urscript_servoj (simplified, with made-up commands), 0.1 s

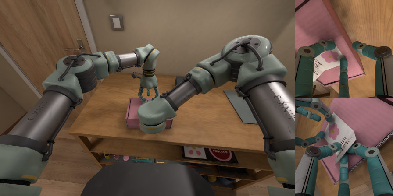R joints 107 8 -117 127 -164 101 96, 486 -1 98, 71 3 -70, -70 -3 -71, 10, tips 0 -15 146, 8 7 145, -12 7 144. L joints 97 4 -100 59 -111 103 25, 593 3 95, 0 0 -100, 100 4 0, 40, tips 0 28 147, 25 -14 146, -23 -14 147. Torso joints 297. Base. Head 1 42. Camera 109 2 529, 74 1 -67, 2 -100 0
right: servoj([1.8633, 0.1334, -2.0468, 2.2248, -2.8583, 1.7704, 1.6679])
right: rq_move(236)
right: set_thumb([0.000, -0.015, 0.146])
right: set_index([0.008, 0.007, 0.145])
right: set_middle([-0.012, 0.007, 0.144])
left: servoj([1.6950, 0.0658, -1.7517, 1.0373, -1.9352, 1.7926, 0.4330])
left: rq_move(184)
left: set_thumb([0.000, 0.028, 0.147])
left: set_index([0.025, -0.014, 0.146])
left: set_middle([-0.023, -0.014, 0.147])
set_torso([0.297])
set_base([0.000, 0.000, 0.0000])
set_head([0.0169, 0.7325])

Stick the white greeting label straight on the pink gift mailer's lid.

right: servoj([1.8646, 0.1358, -2.0464, 2.2261, -2.8557, 1.7712, 1.6670])
right: rq_move(212)
right: set_thumb([0.000, -0.018, 0.147])
right: set_index([0.020, 0.010, 0.147])
right: set_middle([-0.018, 0.010, 0.146])
left: servoj([1.6845, 0.0657, -1.7543, 1.0381, -1.9396, 1.7836, 0.4389])
left: rq_move(181)
left: set_index([0.023, -0.015, 0.147])
left: set_middle([-0.025, -0.015, 0.148])
set_base([0.000, 0.000, 0.0001])
set_head([0.0156, 0.7325])
